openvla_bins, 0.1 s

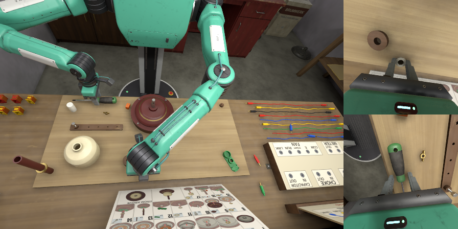R -354 -75 748, -14 50 86, 7 87 -49, 40. L -111 228 622, -15 50 85, 99 0 17, 28. Base. Camera 694, 15 -49 -86

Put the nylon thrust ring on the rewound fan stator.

127 129 113 130 121 116 93 131 110 126 128 128 128 55 128 128 128
